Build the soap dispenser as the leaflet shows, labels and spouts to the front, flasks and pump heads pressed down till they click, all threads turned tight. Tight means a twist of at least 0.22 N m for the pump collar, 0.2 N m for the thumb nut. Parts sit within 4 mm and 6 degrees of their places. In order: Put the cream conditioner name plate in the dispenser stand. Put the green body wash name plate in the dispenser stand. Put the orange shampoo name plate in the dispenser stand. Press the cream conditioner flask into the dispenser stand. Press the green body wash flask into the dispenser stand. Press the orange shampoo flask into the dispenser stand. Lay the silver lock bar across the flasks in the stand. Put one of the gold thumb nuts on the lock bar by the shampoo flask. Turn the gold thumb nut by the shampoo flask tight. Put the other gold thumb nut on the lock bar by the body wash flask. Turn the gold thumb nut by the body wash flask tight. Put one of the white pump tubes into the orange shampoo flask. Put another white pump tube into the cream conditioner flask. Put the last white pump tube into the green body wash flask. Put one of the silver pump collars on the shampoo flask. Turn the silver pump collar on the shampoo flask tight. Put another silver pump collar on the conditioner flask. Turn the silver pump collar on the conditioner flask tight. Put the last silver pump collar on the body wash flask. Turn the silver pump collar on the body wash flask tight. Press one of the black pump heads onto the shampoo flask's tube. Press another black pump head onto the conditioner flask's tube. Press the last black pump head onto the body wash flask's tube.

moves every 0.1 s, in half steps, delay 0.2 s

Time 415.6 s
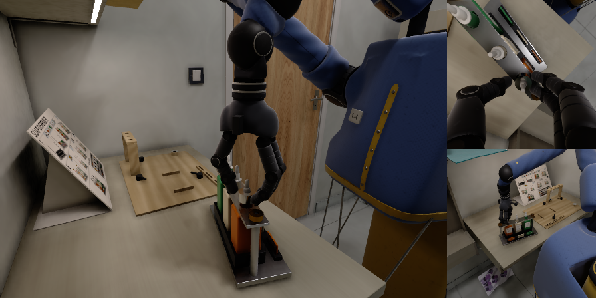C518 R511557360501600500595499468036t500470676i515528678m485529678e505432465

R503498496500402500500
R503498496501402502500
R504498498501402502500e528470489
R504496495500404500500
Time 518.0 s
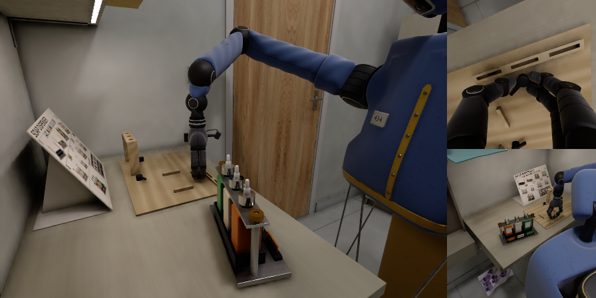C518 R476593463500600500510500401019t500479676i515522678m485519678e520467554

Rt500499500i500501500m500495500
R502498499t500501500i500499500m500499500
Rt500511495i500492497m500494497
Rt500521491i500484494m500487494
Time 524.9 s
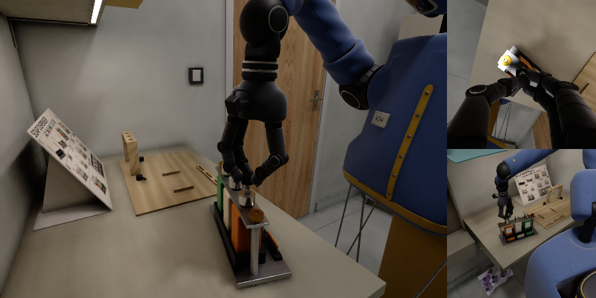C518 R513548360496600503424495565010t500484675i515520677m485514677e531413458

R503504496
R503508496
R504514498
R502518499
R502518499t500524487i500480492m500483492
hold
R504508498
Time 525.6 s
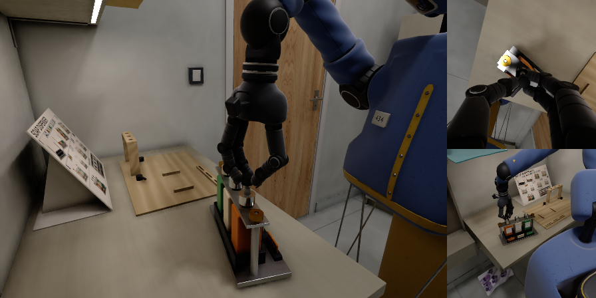C518 R513549360496600503424495565010t500485675i515520677m485514676e531413458

R502500499
R502496499
R502492499
hold
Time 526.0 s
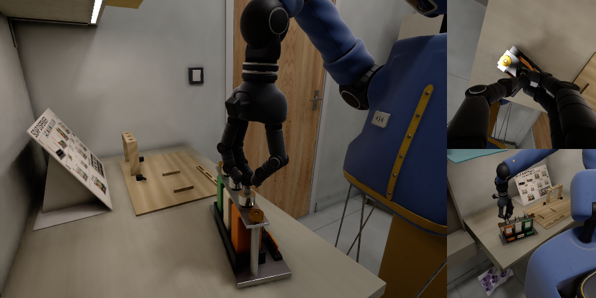C518 R513549360496600503424495565010t500485675i515520677m485514676e531413458

hold
R503496496t500518492i500484495m500487495
Rt500506498i500494499m500495499
R503492496t500499500i500501500m500501500
R503488496t500498500i500502500m500502500
R503476496t500497499i500503499m500503499
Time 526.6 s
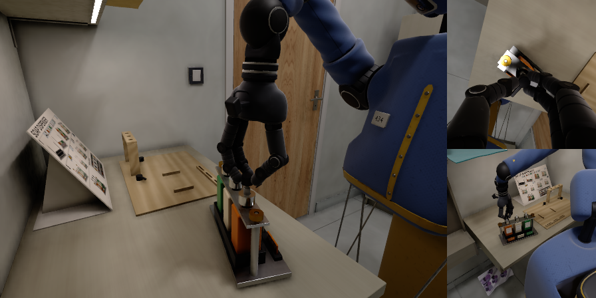C518 R513549359496600503424495565012t500484675i515521678m485515677e531413458

R502464499t500496499i500503499m500503499
R498462505500502500500t500489501i500508500m500511500
R491468516500504500500i500505501
R473478539501512502500t500492501m500509501
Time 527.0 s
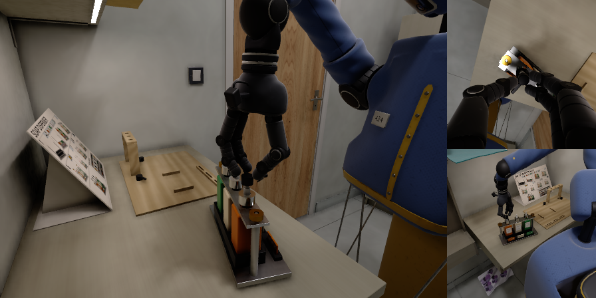C518 R513543360496600503424495565020t500480675i515524677m485519677e533411460

R456490562501520502500t500496501
R441508581499526503500i500501500e484510563
R431520591499532503500e478516569
R428528591499534503500t500499500e474524566
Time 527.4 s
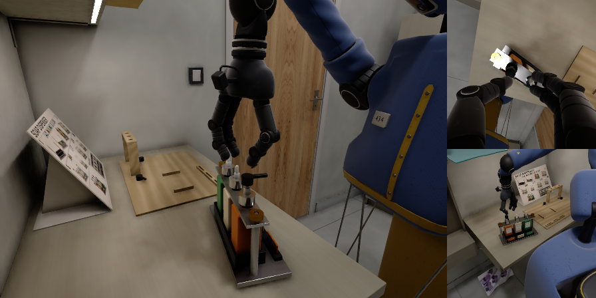C518 R505540370495600503432495573036t500470676i515529678m485529678e532411472

R427534589499534503500
R426540587500536504500
R425542585502536504500
R426542583502536504500
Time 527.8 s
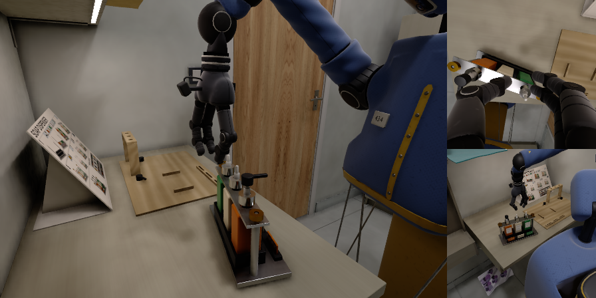C518 R489547390495600503452495588038t500469677i515530678m485529678e526417487

R425542581500536504500e455564565
R423542582498536505500e454570567
R421546581500536504500e452582567
R421544576501536506500e458578557
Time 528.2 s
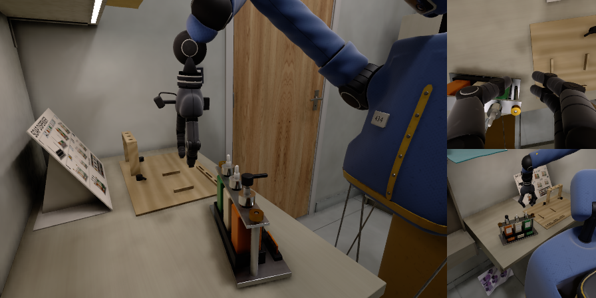C518 R472557409494600504478495597038t500469677i515530678m485529678e519429501

R419546577501536506500e470562546
R418542576501536506500e479548536
R418542576498536505500e478554535
R417540574498536505500e471574543
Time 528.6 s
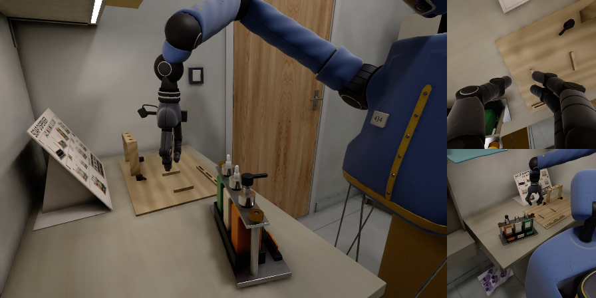C518 R454568427493600506505495600038t500469677i515530678m485529678e512442512

R413540576498536505500e471576538
R411538575499534507500
R413534571501532506500
R427526559501528506500
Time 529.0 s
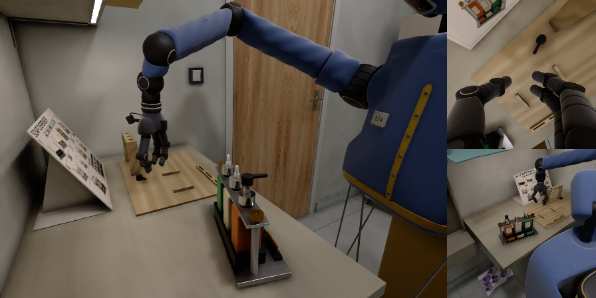C518 R435577444492600506532497595038t500469677i515530678m485529678e507455520

R444520544500522504500
R466516525500512504500
R487512509
hold
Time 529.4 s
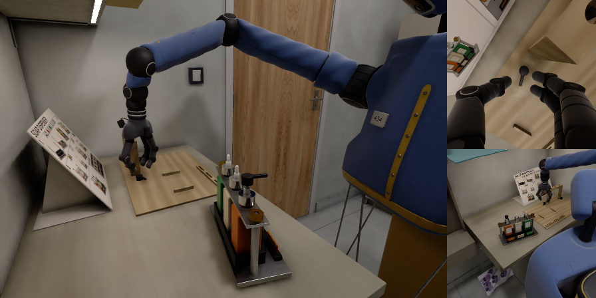C518 R421584456492599508550497587038t500469677i515530678m485529678e505462521

R503498496
hold
hold
hold
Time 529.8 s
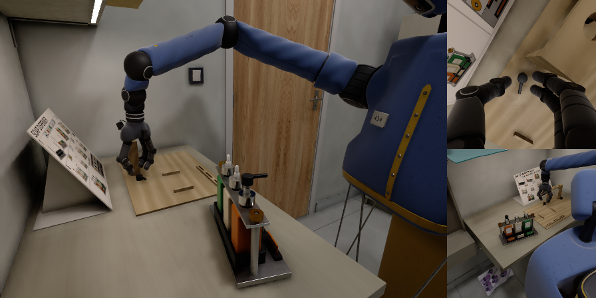C518 R420585457491599508550498587038t500469677i515530678m485529678e504462521

R504506498t500505500i500495500m500496500
R504518498
R504528498t500505500i500495500
R501528497t500505500i500495500m500496500e488534502
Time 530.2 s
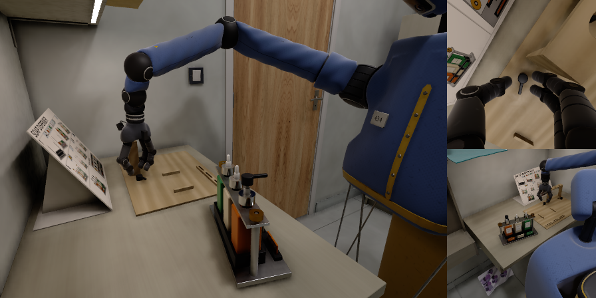C518 R420587457490599508550498587032t500472677i515527678m485527678e504464521

R502522499t500505500i500495500m500496500e489538508
R504514498t500505500i500495500e491532509
Rt500505500i500495500m500496500e495520503
R503498496t500505500i500495500m500496500
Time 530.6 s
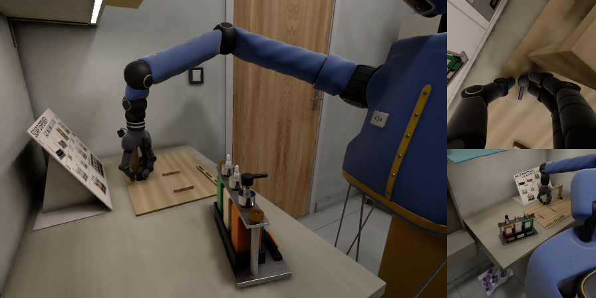C518 R420593457490599508550498587022t500478676i515521678m485523678e502469522

Rt500505500i500495500m500496500
Rt500499500i500500499m500496500
Ri500500499m500496500
Rm500495500
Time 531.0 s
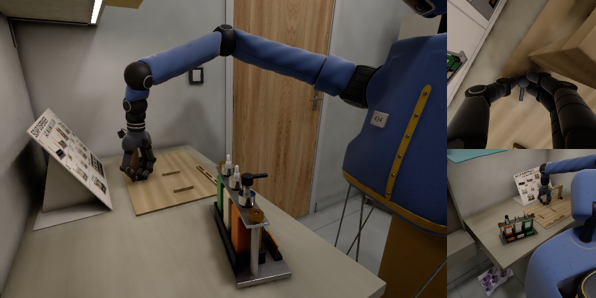C518 R420593456490599508550498587016t500481677i515519679m485520678e502470522

Rm500495500
Rm500494500
hold
Rm500497499
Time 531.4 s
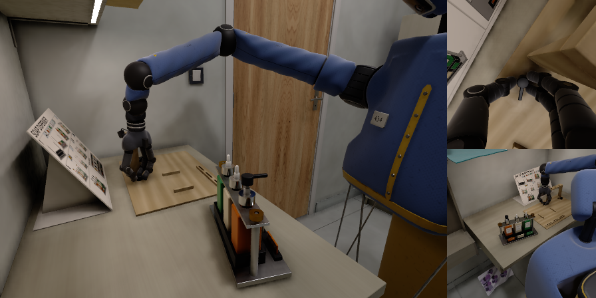C518 R420593457491599508550498587018t500479677i515519678m485519679e502470522

Rt500510496i500493498m500491496
R501498497t500520492i500485495m500483493
R502494499t500527486i500479491m500477490
Rt500523489i500482492m500481492
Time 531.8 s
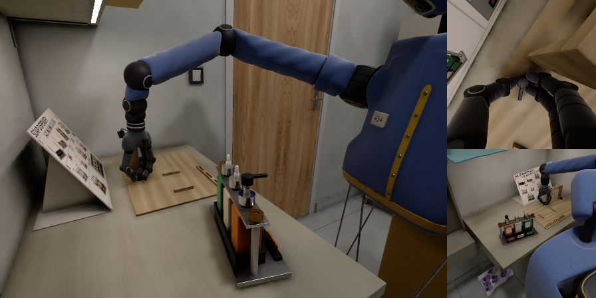C518 R420593456491599508550498587013t500482676i515518677m485517678e502470522

Rt500517493i500486495m500486495
hold
hold
Ri500485494
